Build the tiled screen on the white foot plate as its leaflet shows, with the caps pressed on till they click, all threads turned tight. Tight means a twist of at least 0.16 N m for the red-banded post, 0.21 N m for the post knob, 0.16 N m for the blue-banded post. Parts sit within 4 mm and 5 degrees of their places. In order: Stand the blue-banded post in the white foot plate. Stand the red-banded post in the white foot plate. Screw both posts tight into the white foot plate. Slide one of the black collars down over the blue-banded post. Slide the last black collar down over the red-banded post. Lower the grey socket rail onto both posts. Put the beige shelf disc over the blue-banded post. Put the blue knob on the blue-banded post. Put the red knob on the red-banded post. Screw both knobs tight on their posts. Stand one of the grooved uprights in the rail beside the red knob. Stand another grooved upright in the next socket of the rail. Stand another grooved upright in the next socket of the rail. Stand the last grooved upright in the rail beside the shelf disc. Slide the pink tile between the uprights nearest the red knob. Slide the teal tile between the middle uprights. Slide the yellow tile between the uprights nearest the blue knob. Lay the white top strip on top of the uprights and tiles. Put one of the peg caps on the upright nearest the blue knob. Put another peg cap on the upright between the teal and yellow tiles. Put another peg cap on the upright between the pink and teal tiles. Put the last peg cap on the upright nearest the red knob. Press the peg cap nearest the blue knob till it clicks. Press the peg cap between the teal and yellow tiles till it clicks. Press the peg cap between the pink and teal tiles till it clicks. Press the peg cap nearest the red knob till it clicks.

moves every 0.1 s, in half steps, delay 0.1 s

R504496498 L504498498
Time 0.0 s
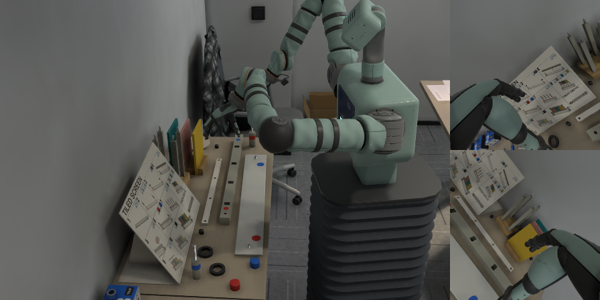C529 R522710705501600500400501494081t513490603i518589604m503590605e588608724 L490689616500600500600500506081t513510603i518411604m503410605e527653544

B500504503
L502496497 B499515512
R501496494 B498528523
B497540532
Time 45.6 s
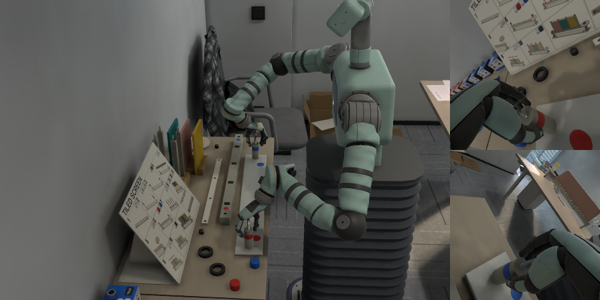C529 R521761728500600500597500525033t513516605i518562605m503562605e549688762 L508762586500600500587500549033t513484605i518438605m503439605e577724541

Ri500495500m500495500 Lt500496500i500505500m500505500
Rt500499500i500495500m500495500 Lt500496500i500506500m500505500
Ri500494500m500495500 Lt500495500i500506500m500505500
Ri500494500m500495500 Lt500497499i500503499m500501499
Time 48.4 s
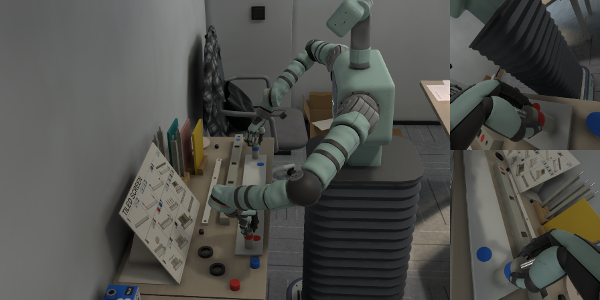C529 R521761727502600500412501452022t513521604i518555605m503555605e589683783 L508762586500600500427500432022t514479604i519444605m504444605e544688533

R502498504502600501500 L502496501498598499500
R502498504503600502500 L502496501498600499500
R502498504503600502500 L502498501497602501500
R503498502502596501500 L502498501497598501500
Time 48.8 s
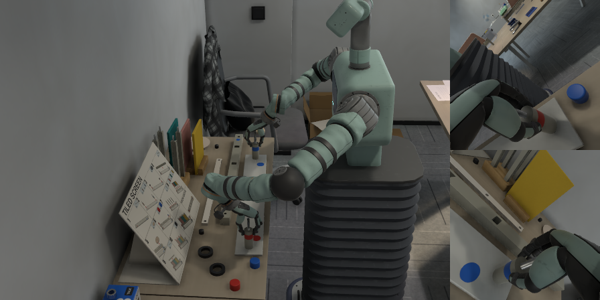C529 R520761728501600499403501526022t513521604i518555605m503555605e595703777 L508762586500600501400500500022t514479604i519445605m504444605e534689543

R503498502502578501500 L502496501498580499500
R504496500503556499500 L502496501500558500500
R504496500503530499500 L502496501499530502500t500484495i498511497m500506498
R504496500503510499500 Lt500486496i498510497m500505498
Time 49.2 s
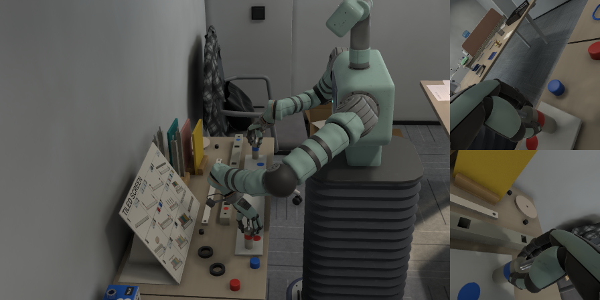C529 R520761728500600499429501571022t513521604i518555605m503555605e594723762 L508762586500600501414500551022t513479604i519445605m504444605e530690548

Lt500488496i499509497
L503496502500500500500t500488497
Rt501514496i499489497m500495498 Lt500491498i500507498m500504499
Rt500505499i500496499m500498499 Lt500497500i499502500m500501500
Rt500499500i500501500m500501500 Lt500501500i499499500m500499500
Rt500499500i500501500m500501500 Li499499500m500498500
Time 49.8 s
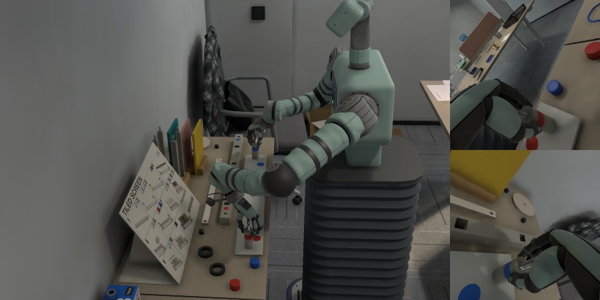C529 R520761728500600499431500572023t513520604i518556605m503555605e594725760 L508762586500600500414500552024t513480605i518443606m503444605e530690549

Rt500498500i500501500m500502500 Lt500501500i500498500m500498500
Rt500498500i500502500m500502500 Lt500502500i500498500m500497500
Rt500494500i500505500m500506500 Lt500505500i500494500m500494500
Rt499493500i500510500m500509500 Lt499508500i500491500m500492500
Ri500508500m500508500 Lt499506500i500493500
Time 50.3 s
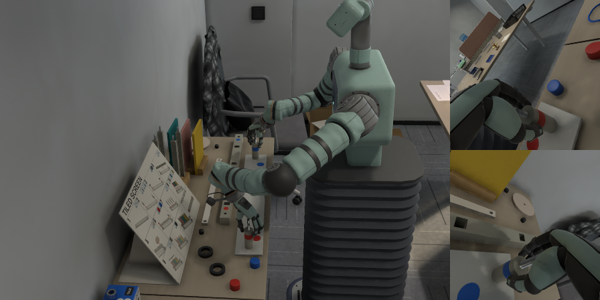C529 R521761728500600500431500572033t513515604i518561605m503560605e594725760 L508762586500600500414500552033t513484605i518438606m503438605e530690549

hold
hold
hold
R503498499500496500500 L503498499500496500500
R503498499500478500500 L503498499500480500500
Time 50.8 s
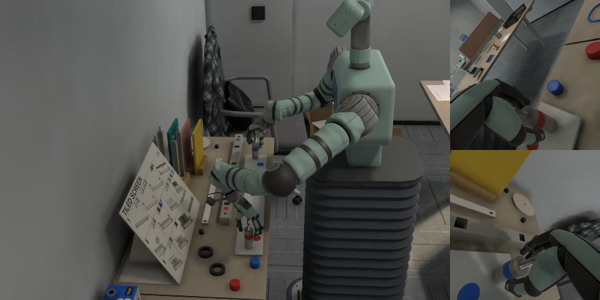C529 R521761728500600500431500572043t513511604i518567605m503567605e594725760 L508762586500600500414500552043t513488605i518433606m503433605e530690549

R502498501499458502500 L501498498500458500500
R502498501499432502500 L502496501500430500500
R503496499500410500500e506392579 L502496501500410500500
R503496499500402500500 L503498499500404500500
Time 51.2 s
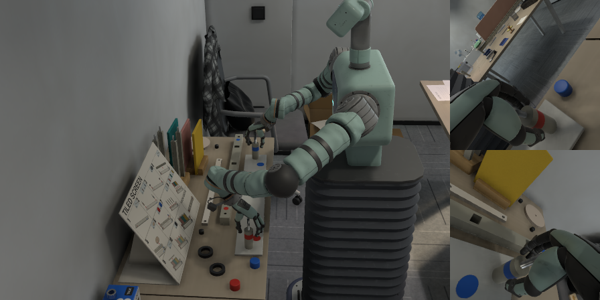C529 R521761728500600500412500547043t513511604i518567605m503567605e595714770 L508762586500600500402500521043t513488605i518433606m503433605e532690547

R503496499498400499500 L503498499502402501500
R504496498498398499500 L503496499502400501500
R504496498497402501500 L503498499500404500500
R502496501497416501500 L502498501500416500500e543486461
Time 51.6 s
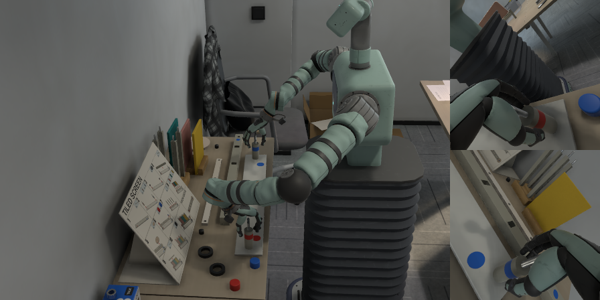C529 R521762728501600501404501472043t513511604i518567605m503567605e593691782 L508762586500600500415500448043t513488605i518433606m503433605e540689538

R499494502497428501500e440424503 L500496500502428501500
R500496504500432500500 L502498501502432501500
R499496506500430500500e466488493 L503498499502430501500
R500494500498424499500 L503496499501424503500
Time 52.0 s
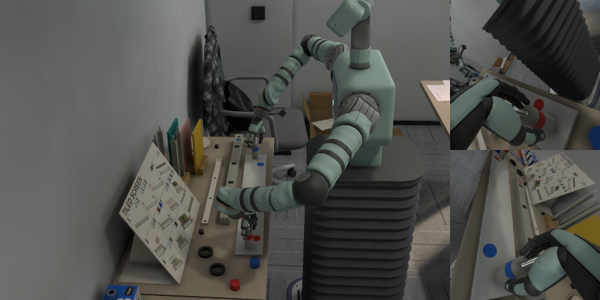C529 R521762728500600501436501423043t513511604i518567605m503567605e582676783 L508763586501600500458500409043t513488605i518433606m503433605e549686530

R502494497497416501500 L504498500499418502500
R504496498497408501500 L503498499499408502500
R503498499500410500500 L500498500499410502500
R500498500500422500500 L502496501502424501500
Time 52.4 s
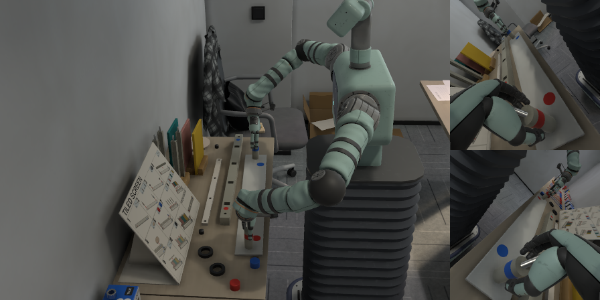C529 R521761728500600500495500400043t513511604i518567605m503567605e576682780 L508763586500600498522498402043t513488605i518433606m503433605e558680523

R500496500500430500500 L504496505504434500500e530512490
R503498499503426499500 L506498506503428499500e556560490
R503498499503414499500 L503498499499414502500e568590497
R503496499502404501500 L498498496498402503500
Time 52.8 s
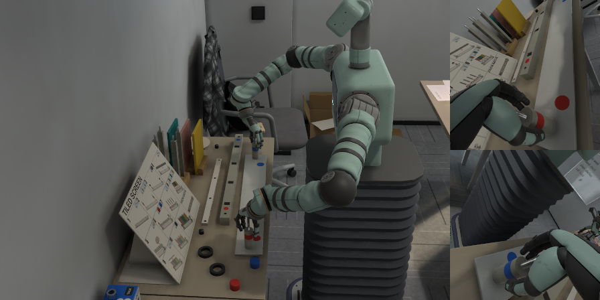C529 R521761728500600499551499414043t513511604i518567605m503567605e566686775 L509763587502600500571499429043t513488605i518433606m503433605e565683521

R503496499502402501500 L498496496498398503500
R502498501503402499500e447498460 L498496496499398502500
R501500503502400501500 L498498499499398502500
R499498502502412501500 L500498500497412501500
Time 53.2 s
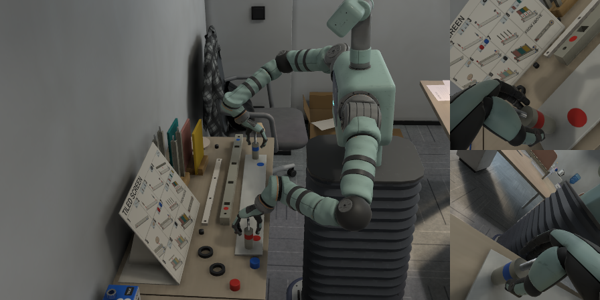C529 R522761728500600499596500472043t513511604i518567605m503567605e554687766 L508762586501600501600499497043t513488605i518433606m503433605e575705526

R502498501502434501500 L503496499497432501500
R502498501502458501500 L504496500497458501500
R503498499502482501500 L503498502496482500500
hold
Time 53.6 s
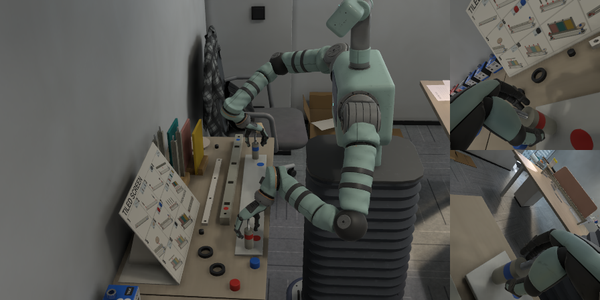C529 R521761729500600499597500524043t513511604i518567605m503567605e549688762 L508762586500600501588500548043t513488605i518433606m503433605e578723540

hold
L503498499
R502496501t500506500i500495500m501495500 Lt500494500i500505500m501505500
hold
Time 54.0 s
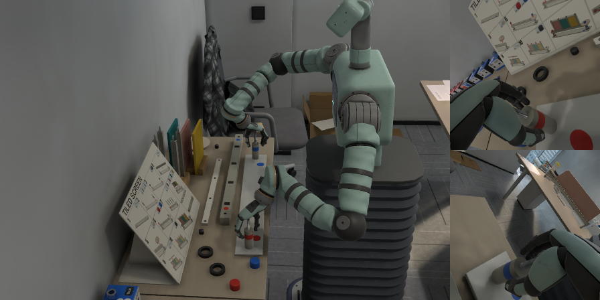C529 R521761728500600499597500525043t513511604i518567605m503567605e549688762 L508762586500600500587500550043t513488605i518433606m503433605e577724541

Ri500495500m500495500 Lt500494500i500505500m500505500
Rt500504500i500494500m500495500 Lt500495500i500506500m500505500
Rt500504500i500495500m500495500 Lt500496500i500506500m500505500
Ri500494500m500495500 Lt500496500i500506500m500505500
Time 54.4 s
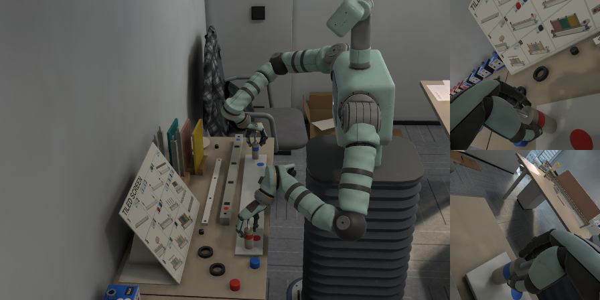C529 R521761729500600499597500525030t513517604i518560606m503560605e549688762 L508762586500600499587500550029t513481605i518440606m503440605e577724541

Rt500499500i500494500m500495500 Lt500501500i500507500m500505500
Ri500494500m500495500 Lt500501500i500502500m500505500
Rt500501500i500499500m500499500 Lt500497499i500503499m500501499
Rt501509499i499495498m500498499 Lt501489498i500507498m500502499
Rt501517496i499490496m500496498 Lt501481495i499512496m500504498
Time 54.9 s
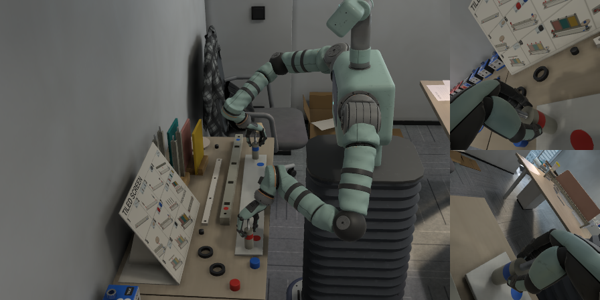C529 R521761729500600500597500525025t513518605i518555606m503555605e549688762 L508762586500600499587500550024t513481604i518444606m503444605e577724541

Rt502521494i499487495m500494497 Lt502478494i499515495m500507498
R503498499500512500500t501513496i500491497m500496498 L502496501500512500500m500507497e493480481
R503498499500532500500t500513497 L502496501500532500500i500515495
R503496499500556500500 L503498499502556501500
R503496499500580500500t501513497 L503498499503580499500
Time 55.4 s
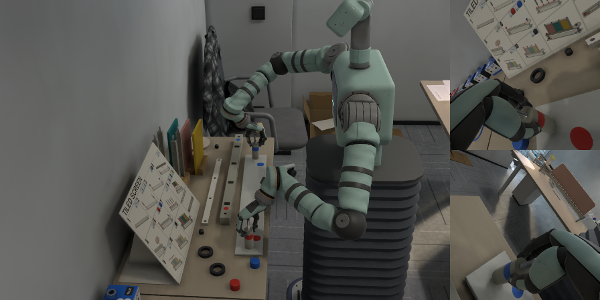C529 R521761729500600500599500514022t512520604i518554605m503555605e550688763 L508762586500600499592500539022t513479605i518445606m503445605e576720537

R503498499500594500500 L502498501501596498500
R501498498500598500500t503514497 L502498501500600500500
R501496498500598500500 L504498500501600498500
R500496500500596500500 L504498500501598498500
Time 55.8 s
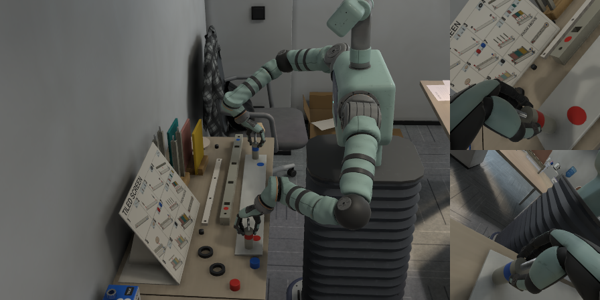C529 R521761728500600500585500448022t512520604i519554605m503555605e557687769 L508763586500600499596499472021t513479605i519445605m503445605e574698523

R502498501499588502500t502515496i499490497m500495498 L504498500503590499500e436406498
R502498501499576502500t502516495i498488496 L503498499503576499500
R502498501497568501500t502518495i498486496m501493498e544486525 L499498497500566500500
R502496501499570502500 L499498497499570502500e482516510
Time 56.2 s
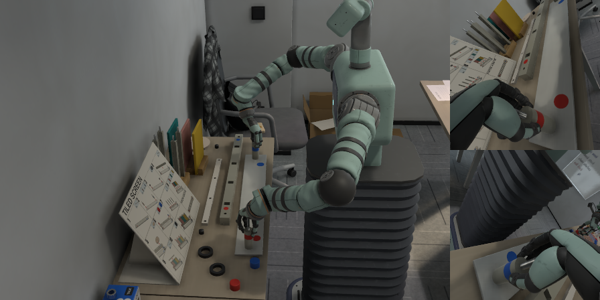C529 R521761728500600501534500406022t513521604i519555605m503555605e569686776 L509763586501600500557499418021t512479604i519446605m503445605e561678522

R500498500500584500500 L501498498500586500500
R500498500500590500500i499485495 L503498499503594499500
R501498503502584501500 L502498501503588499500
R500500504502578501500 L502496501500580500500
